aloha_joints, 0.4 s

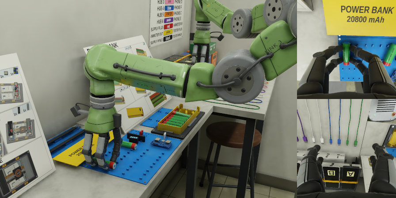R joints 52 -23 84 46 130 135 -12, 327 -514 144, 0 0 -100, 0 100 0, 126, tips 18 -74 147, 18 74 147, -18 74 147, -18 -75 146. L joints -2 -22 56 62 141 117 -134, 450 187 17, 0 0 -100, -11 -99 0, 14, tips 18 14 146, 18 -16 146, -18 -15 146, -18 15 146. Torso joints 768. Base. Camera 127 829 420, 29 -90 -31, -95 -32 3
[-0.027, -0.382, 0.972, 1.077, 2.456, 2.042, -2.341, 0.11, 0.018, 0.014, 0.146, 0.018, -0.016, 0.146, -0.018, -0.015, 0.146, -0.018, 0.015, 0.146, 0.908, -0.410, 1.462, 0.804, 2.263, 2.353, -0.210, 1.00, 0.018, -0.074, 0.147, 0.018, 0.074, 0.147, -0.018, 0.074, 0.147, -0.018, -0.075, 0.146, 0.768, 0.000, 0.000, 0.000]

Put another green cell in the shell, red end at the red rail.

[-0.027, -0.387, 0.984, 1.080, 2.447, 2.057, -2.346, 0.00, 0.019, 0.007, 0.144, 0.018, -0.005, 0.142, -0.018, -0.005, 0.142, -0.018, 0.003, 0.142, 0.908, -0.410, 1.463, 0.804, 2.263, 2.353, -0.210, 1.00, 0.018, -0.074, 0.147, 0.018, 0.074, 0.147, -0.018, 0.074, 0.147, -0.018, -0.074, 0.146, 0.768, 0.000, 0.000, 0.000]
